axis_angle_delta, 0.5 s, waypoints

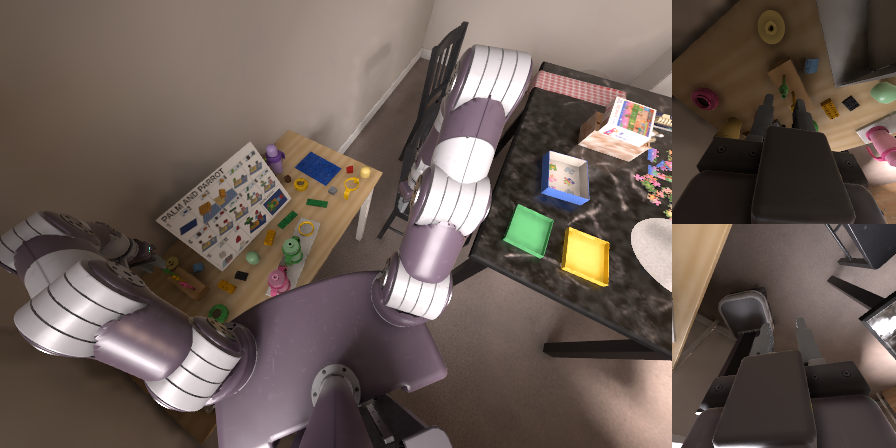R 335 -385 249, 1 0 -100, 0 -100 0, 35. L 428 459 168, 0 0 -100, -1 -100 0, 30. Base. Camera 3 -20 939, 44 -15 -89, -32 -95 0

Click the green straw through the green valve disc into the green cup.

right position: 0.0 -0.1 0.1
left position: 0.3 0.1 -3.8; rotation: -0.46 -0.11 0.88 0.6
